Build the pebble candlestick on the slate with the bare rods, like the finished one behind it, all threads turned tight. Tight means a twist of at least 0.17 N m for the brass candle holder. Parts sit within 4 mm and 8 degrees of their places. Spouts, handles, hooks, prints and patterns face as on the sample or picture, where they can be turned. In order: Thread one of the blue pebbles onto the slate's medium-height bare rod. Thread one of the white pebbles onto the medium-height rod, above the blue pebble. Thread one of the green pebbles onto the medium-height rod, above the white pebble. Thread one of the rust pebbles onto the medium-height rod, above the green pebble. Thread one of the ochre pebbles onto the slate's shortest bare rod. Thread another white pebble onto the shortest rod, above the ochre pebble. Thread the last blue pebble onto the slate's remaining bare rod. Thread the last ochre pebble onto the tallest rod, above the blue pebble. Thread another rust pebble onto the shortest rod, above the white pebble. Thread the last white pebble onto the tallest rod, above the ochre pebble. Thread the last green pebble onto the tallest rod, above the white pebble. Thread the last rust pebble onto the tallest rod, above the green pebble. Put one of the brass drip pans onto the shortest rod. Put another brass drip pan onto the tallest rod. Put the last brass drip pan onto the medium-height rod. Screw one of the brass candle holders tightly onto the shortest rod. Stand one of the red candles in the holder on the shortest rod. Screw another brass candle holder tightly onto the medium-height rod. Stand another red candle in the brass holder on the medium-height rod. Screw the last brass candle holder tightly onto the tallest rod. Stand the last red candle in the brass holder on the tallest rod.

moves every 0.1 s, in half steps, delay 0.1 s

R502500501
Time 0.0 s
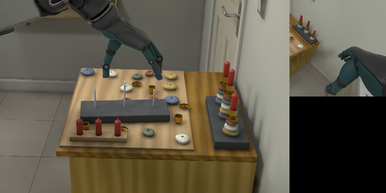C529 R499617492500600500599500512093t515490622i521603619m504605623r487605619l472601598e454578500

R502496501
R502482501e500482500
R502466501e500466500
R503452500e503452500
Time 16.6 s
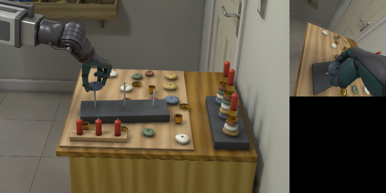C529 R466685606497600499561502579048t515514622i523576623m506578623r492528565l483531557e428632585

R502518501
R502538501
R501552498
R503560500t500519496i499493499r500501497
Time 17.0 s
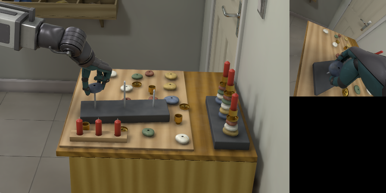C529 R466690606497600499561502579039t516519622i523573622m506573622r492528565l483531557e428635586

R501562498t499512497i499490499m501495499
R501556498
R503542500
R504528498m500496500
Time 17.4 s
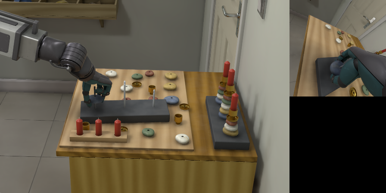C529 R466702606497600500561502579036t515521621i523572623m507571622r493529564l483531557e429645585

R503514497
hold
hold
Rt500507499i499496500m500498500r500500499l501500500
R503502497t501500500i500499500m500501500r500500501l501500500
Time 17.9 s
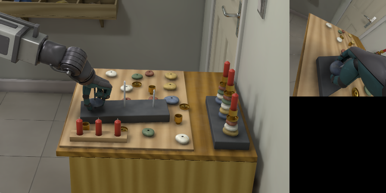C529 R466704606498600500561501579036t515520621i523572623m507571622r493529564l483531557e429648585

R503500497t500499500i500501500r499500500l500500501
R503496497m500501500r500500499l500500501
R501482498t499499500m500501500r500500499
R502466501i499500500m500501500
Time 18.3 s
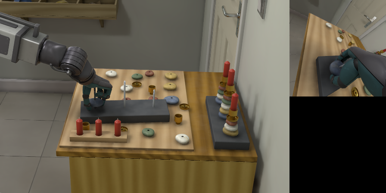C529 R466704606498600500561502579040t516518621i524574623m507573622r492529565l483531557e429647585

R502446513t499495500i500504500m500505500r500500501
R506434529t499492500i500510500m500510500r499500503l500500502
R508452560t499493500i500508500r499501509l500500508
R512478590t499497500m499505501l500500506
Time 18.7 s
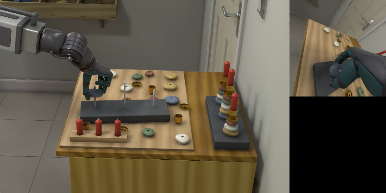C529 R466693610497600499562502579059t516507622i524581623m507580622r492529567l483531558e429639588

R517498605501500498500t497503499i500501500r499501506l500501509
R518512606t494505499r499502504
R515520604t498504500r500501503l500501503
R513520604501500498500t500504500r500501502l500501502
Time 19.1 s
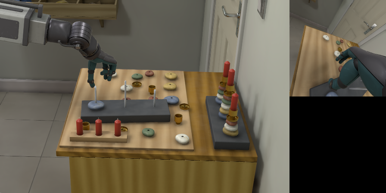C529 R468692628498600499562502579061t515508622i523583623m506583623r491530576l483531567e430638603

R513520604l500501502
R513518604l500501502
R514520603501500498500l500501502
R513520604
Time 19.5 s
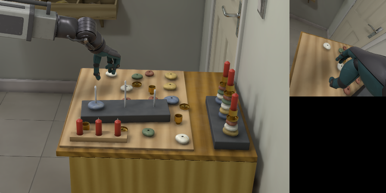C529 R471696653498600499562502579057t515512622i523584623m506583623r491532578l482532569e433641621

R511520603
R512520601501500498500
R513520594
R511522581
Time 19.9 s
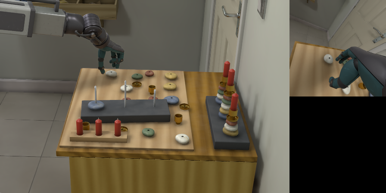C529 R473700674499600499562501579057t515512622i523584623m506583623r491532578l482532570e436645639

R508522558
R504520535
R502512515
hold
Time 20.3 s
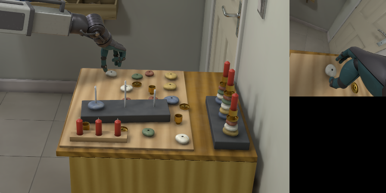C529 R474705685499600499562501579057t515512622i523584623m506583623r491532578l482532570e438649650

hold
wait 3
R501498496
hold
hold
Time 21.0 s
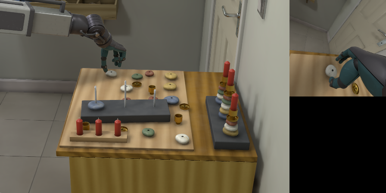C529 R474705686499600500562500579057t515512622i523584623m506583623r491532578l482532570e438649651

hold
R501512498m500499500
R501524498t501505500i500497500m500496499r500499498l501500500
R501530498t501500500i500499500m500499500r500500499l500500501
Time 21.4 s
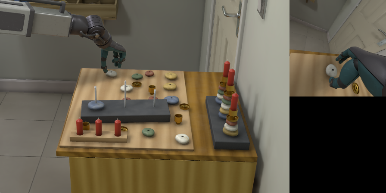C529 R474706685499600500562501579056t515512622i523583623m506583623r491532578l482532570e438650650

R501528498t500503500i500499500m500498500
R500520500t500499500m500502500
R500514500t500499500
hold
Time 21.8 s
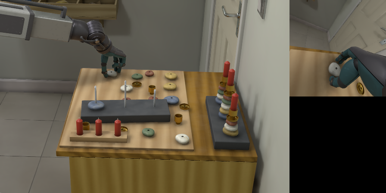C529 R474711685499600500562501579052t515514622i523582623m506581623r491532578l482532570e438654651

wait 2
Rt500502500i500497500m500497500
Rt500504500i500496500m500495500
Ri500496500
Rt500503500i500496500m500495500
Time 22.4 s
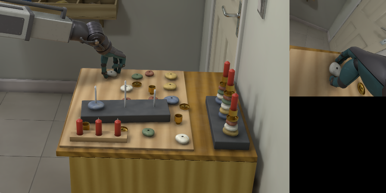C529 R474712686500600500562500579049t515516622i523579623m506580623r491532578l482532570e438655651

Ri500495500m500495500
Rt500502500i500495500
Rt500502500i500494500m500495500
Rt500503500i500494500
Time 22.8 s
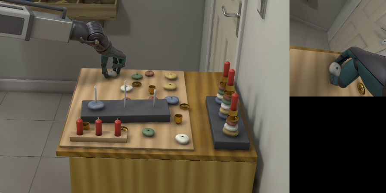C529 R474712686500600500562500579041t515518622i523573623m506575623r491532578l482532570e438655651

Rt500499500i500499500m500496500
Rm500495500
hold
Rm500495500
Rt500506500i500496500m500499500
Rt500512498i500493499m500497499r500499497l501500498
